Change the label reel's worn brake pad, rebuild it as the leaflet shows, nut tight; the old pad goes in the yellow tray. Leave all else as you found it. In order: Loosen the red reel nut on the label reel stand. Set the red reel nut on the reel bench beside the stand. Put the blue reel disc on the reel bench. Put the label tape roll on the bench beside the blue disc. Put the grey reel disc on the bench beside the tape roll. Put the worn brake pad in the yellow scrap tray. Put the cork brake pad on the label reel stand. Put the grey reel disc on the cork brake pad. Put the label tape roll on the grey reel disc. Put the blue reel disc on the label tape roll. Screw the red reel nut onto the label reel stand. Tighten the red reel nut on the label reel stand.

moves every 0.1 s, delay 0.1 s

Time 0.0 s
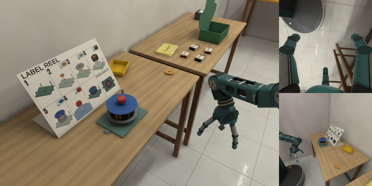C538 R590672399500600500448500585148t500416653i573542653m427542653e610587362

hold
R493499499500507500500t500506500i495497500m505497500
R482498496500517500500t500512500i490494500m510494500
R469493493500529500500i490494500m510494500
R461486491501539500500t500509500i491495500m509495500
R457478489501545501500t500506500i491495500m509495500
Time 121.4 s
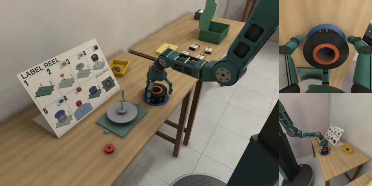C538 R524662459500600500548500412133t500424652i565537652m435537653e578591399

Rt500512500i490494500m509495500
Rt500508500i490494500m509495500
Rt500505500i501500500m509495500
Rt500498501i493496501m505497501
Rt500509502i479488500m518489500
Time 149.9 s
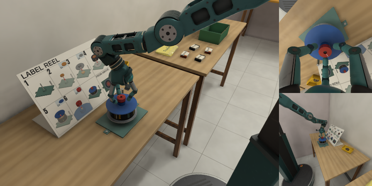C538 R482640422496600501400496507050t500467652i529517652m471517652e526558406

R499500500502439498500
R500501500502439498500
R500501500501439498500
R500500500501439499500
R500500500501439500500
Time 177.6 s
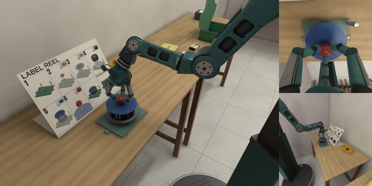C538 R483641421500600500592500539030t500477651i521512652m481511650e559585401

R501500501t500511495i483489491m514491493
Rt500502499i497498499m503498499
R501500501500498500500t500499500i501500500m499500500
R501499501500497500500t500499500i501501500m499501500
R501497501t500499500i501501500m499501500
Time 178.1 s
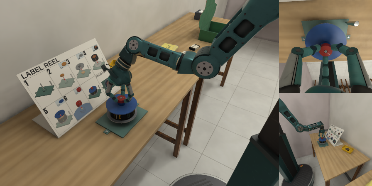C538 R483641421500600500592500540034t500474651i523513652m479512651e559585401

R501490500t500499500i502501500m499501500
R503479499t500492500i507504500m492504500
R508465498t500484501i512507501m486508501
R514456496t500481501i515509500m483510501
R521453494500501499500t500480501i517510500m482510501
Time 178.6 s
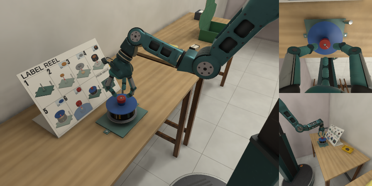C538 R485630421499600500591501541054t500463652i531518653m470517652e559585401

R524457493t500482501i517510500m482510501
R521466494500501499500t500482500i517510500m482510500
R515477495
R507489498
R502497500
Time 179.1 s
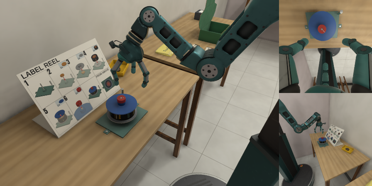C538 R494613418500600500592500540108t500437653i554531653m446531652e563587399

hold
R500500500
hold
hold
hold
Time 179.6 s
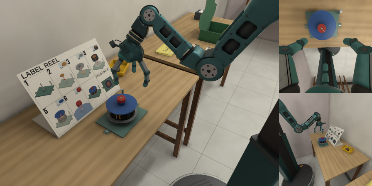C538 R494613418500600500592500540110t500437652i555532653m445532652e563587400

hold
hold
hold
hold
hold
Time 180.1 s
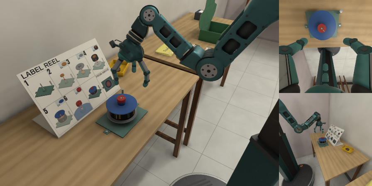C538 R494613418500600500592500540110t500437652i555532653m445532652e562587400

done
